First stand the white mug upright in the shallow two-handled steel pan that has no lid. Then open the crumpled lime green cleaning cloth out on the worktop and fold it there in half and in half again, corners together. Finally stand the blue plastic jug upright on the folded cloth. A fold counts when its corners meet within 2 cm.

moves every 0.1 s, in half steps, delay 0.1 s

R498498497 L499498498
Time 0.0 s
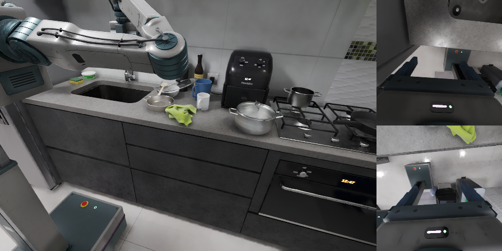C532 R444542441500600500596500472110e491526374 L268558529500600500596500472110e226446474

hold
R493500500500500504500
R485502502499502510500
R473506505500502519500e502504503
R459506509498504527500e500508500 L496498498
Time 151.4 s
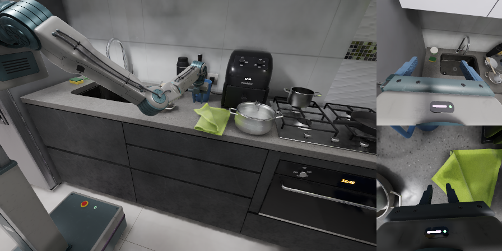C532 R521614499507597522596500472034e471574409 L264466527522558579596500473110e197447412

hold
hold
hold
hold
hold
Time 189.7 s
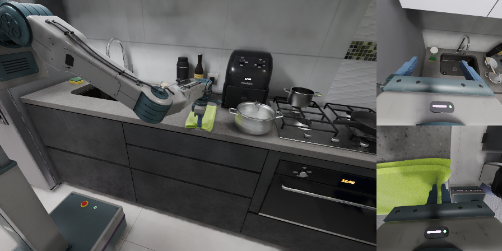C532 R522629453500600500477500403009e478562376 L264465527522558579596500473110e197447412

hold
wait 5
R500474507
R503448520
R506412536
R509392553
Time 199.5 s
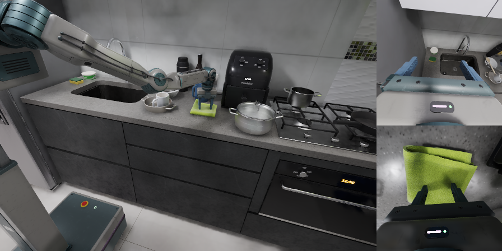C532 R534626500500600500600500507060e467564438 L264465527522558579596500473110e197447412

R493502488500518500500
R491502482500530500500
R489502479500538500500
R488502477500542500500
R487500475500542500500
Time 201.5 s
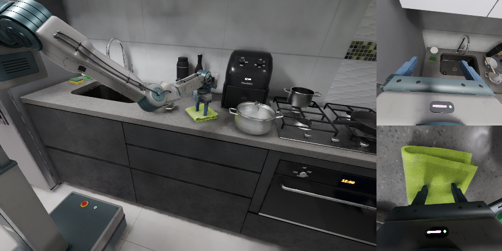C532 R527627487501600500560500420060e469574417 L264465527522558579596500473110e197447412

R497502488500548500500
R495500489500548500500
R494500487500548500500
R494502487500548500500
R494502487500548500500
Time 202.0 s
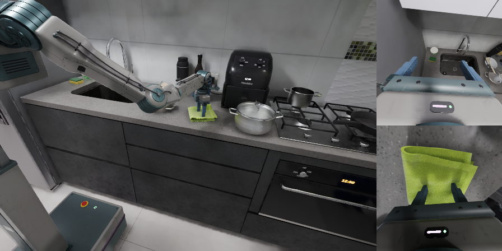C532 R526627485501600500532500405060e469575415 L264465527522558579596500473110e197447412

R495502489500548500500
R495500489500548500500
R495502489500548500500
R495502489500544500500
R496502490501532502500
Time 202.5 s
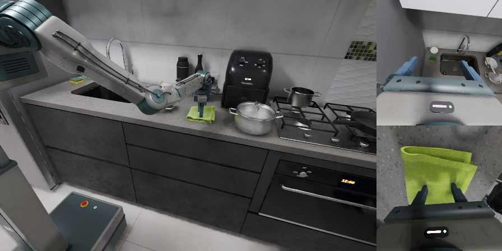C532 R525627483501600500498500400060e469575412 L264465527522558579596500473110e197447412

hold
R500500496500510500500
hold
hold
hold
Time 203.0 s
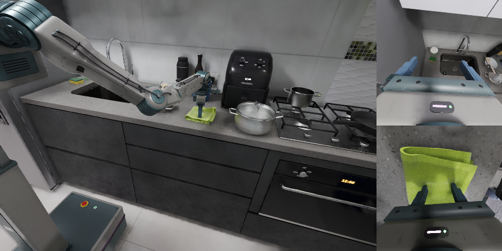C532 R525627482501600500487500401060e469575411 L264465527522558579596500473110e197447412

hold
R499502494500514500500
R496502490500528500500
R495502489500540500500
R495502489500546500500
R495502489501548502500
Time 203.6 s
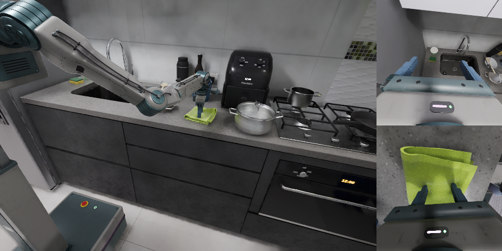C532 R525627482501600500476500403060e470575410 L264465527522558579596500473110e197447412

R495502489501548502500
R495500489501548502500
R495500489500548500500
R494502487498548501500
R494502487498548501500
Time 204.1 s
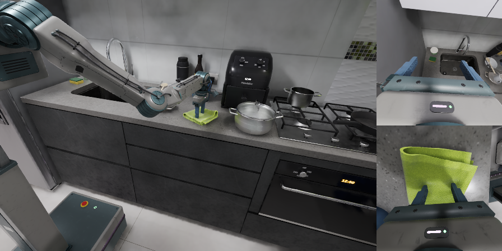C532 R524627480501600500447501415060e470575407 L264465527522558579596500473110e197447412

R494502487500546500500
R494502487500546500500
R495502489500548500500
R495500489500548500500
R494502487500548500500
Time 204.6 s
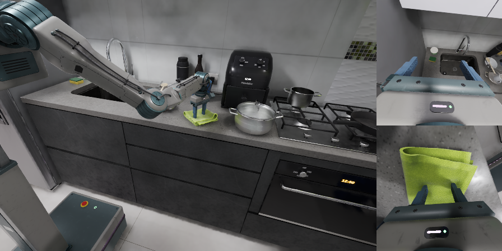C532 R523627478501600500424501435059e470575405 L264465527522558579596500473110e197447412

R493502485500546500500
R493502481501542502500
R491500478501540502500
R490500473500536500500
R489502471500534500500
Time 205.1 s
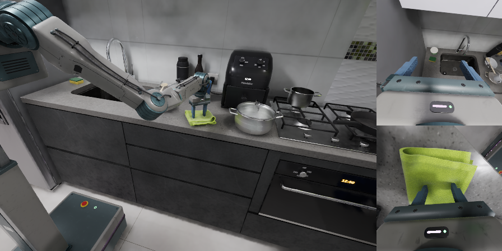C532 R522627476501600500408501460060e471575401 L264465527522558579596500473110e197447412

R489502471500532500500
R488502470498530501500
R488500470498530501500
R488502470498530501500
R489502471500528500500
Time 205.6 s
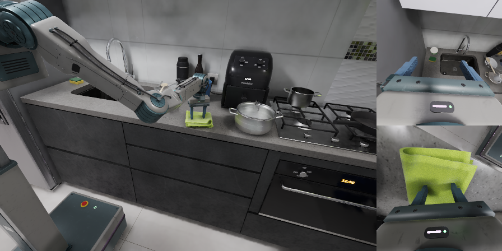C532 R521627471501600500402501481060e472574394 L264465527522558579596500473110e197447412

R490502473500526500500
R492500479500518500500
R494502487
hold
hold
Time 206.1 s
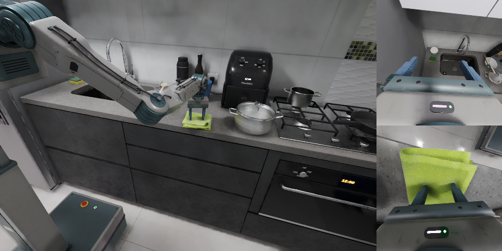C532 R519627467501600500400501496060e473572389 L264465526522558579596500473110e197447412

hold
R498478497
R500456496
R497440492500492500500
R498438489500480500500
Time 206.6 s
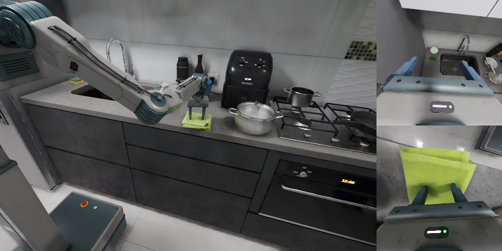C532 R519625467501600500400501496060e474570388 L264465527522558579596500473110e197447412

R495454484500466500500
R496470482500458500500
R495484480500454500500
R496492479500452500500
R496494479500450500500
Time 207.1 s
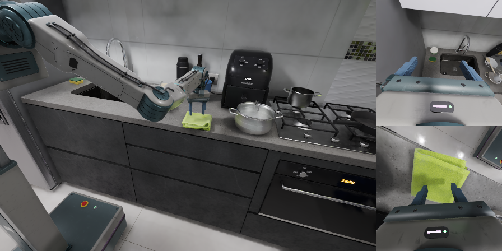C532 R519617464501600500403501476060e478564383 L264465526522558579596500473110e197447412

R496494479500450500500
R496494479500450500500
R496492479500450500500
R493494478500450500500
R495492480500450500500
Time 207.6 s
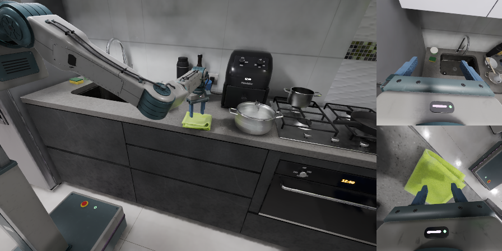C532 R518616460501600500417501445060e480560378 L264465527522558579596500473110e197447412

R495494477498450501500
R496494479498450501500
R496494479500450500500
R495494480500450500500
R495492477500450500500
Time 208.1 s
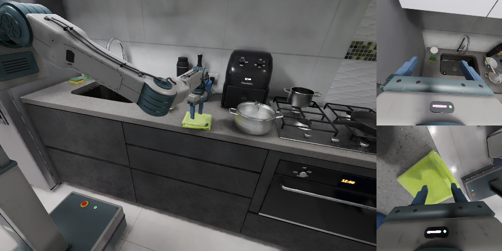C532 R518616456500600500440500420060e481554374 L264465527522558579596500473110e197447412

R495492480500452500500
R496492482500458500500
R496494486500466500500
R498496489
hold
